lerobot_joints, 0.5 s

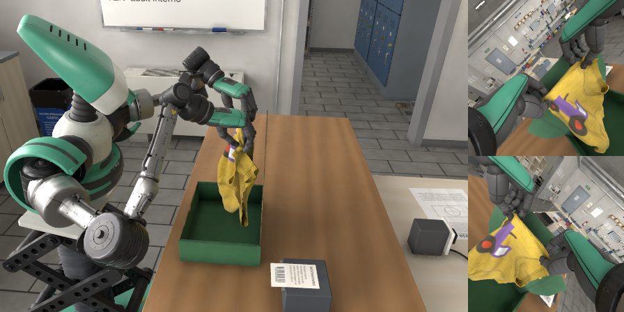R joints 96 40 -46 117 63 -89 41, 517 -64 1135, 28 12 -95, 87 40 30, 0, tips 19 44 121, 21 61 127, 4 59 126, -12 52 121, -28 54 109. L joints 101 42 -52 118 64 -87 45, 514 66 1141, 30 -11 -95, -88 36 -32, 0, tips 15 -48 120, 23 -59 126, 3 -57 125, -12 -50 121, -28 -52 109. Torso joints 179. Base. Camera 589 -933 1597, -9 87 -49, 99 10 1
{"right_j1.pos": 95.5, "right_j2.pos": 39.7, "right_j3.pos": -46.2, "right_j4.pos": 117.1, "right_j5.pos": 62.7, "right_j6.pos": -89.5, "right_j7.pos": 41.2, "right_grip.pos": 0, "right_thumb_x.pos": 18.9, "right_thumb_y.pos": 44.4, "right_thumb_z.pos": 121.5, "right_index_x.pos": 20.6, "right_index_y.pos": 60.9, "right_index_z.pos": 126.5, "right_middle_x.pos": 4.3, "right_middle_y.pos": 58.7, "right_middle_z.pos": 125.6, "right_ring_x.pos": -12.4, "right_ring_y.pos": 52.1, "right_ring_z.pos": 121.3, "right_little_x.pos": -27.9, "right_little_y.pos": 54.0, "right_little_z.pos": 108.8, "left_j1.pos": 101.1, "left_j2.pos": 42.4, "left_j3.pos": -51.7, "left_j4.pos": 117.8, "left_j5.pos": 64.4, "left_j6.pos": -87.3, "left_j7.pos": 45.3, "left_grip.pos": 0, "left_thumb_x.pos": 15.0, "left_thumb_y.pos": -47.6, "left_thumb_z.pos": 120.2, "left_index_x.pos": 23.1, "left_index_y.pos": -58.5, "left_index_z.pos": 126.1, "left_middle_x.pos": 3.1, "left_middle_y.pos": -56.5, "left_middle_z.pos": 125.0, "left_ring_x.pos": -12.3, "left_ring_y.pos": -49.8, "left_ring_z.pos": 121.5, "left_little_x.pos": -28.0, "left_little_y.pos": -51.9, "left_little_z.pos": 108.7, "t1.pos": 179.2, "forward.pos": 0.0, "left.pos": 0.0, "turn_left.pos": 0.0}

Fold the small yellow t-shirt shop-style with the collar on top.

{"right_j1.pos": 88.2, "right_j2.pos": 43.6, "right_j3.pos": -47.8, "right_j4.pos": 123.6, "right_j5.pos": 57.7, "right_j6.pos": -85.0, "right_j7.pos": 43.7, "right_grip.pos": 0, "right_thumb_x.pos": 17.1, "right_thumb_y.pos": 56.1, "right_thumb_z.pos": 116.2, "right_index_x.pos": 20.1, "right_index_y.pos": 45.2, "right_index_z.pos": 121.0, "right_middle_x.pos": 4.6, "right_middle_y.pos": 51.7, "right_middle_z.pos": 122.4, "right_ring_x.pos": -12.4, "right_ring_y.pos": 52.0, "right_ring_z.pos": 121.3, "right_little_x.pos": -27.9, "right_little_y.pos": 54.4, "right_little_z.pos": 108.9, "left_j1.pos": 94.9, "left_j2.pos": 46.4, "left_j3.pos": -54.4, "left_j4.pos": 124.0, "left_j5.pos": 59.2, "left_j6.pos": -82.6, "left_j7.pos": 48.0, "left_grip.pos": 0, "left_thumb_x.pos": 20.5, "left_thumb_y.pos": -76.9, "left_thumb_z.pos": 101.6, "left_index_x.pos": 19.3, "left_index_y.pos": -32.3, "left_index_z.pos": 113.5, "left_middle_x.pos": 4.8, "left_middle_y.pos": -45.0, "left_middle_z.pos": 119.3, "left_ring_x.pos": -12.3, "left_ring_y.pos": -49.7, "left_ring_z.pos": 121.5, "left_little_x.pos": -27.9, "left_little_y.pos": -51.8, "left_little_z.pos": 108.7, "t1.pos": 179.0, "forward.pos": 0.0, "left.pos": 0.0, "turn_left.pos": 0.0}
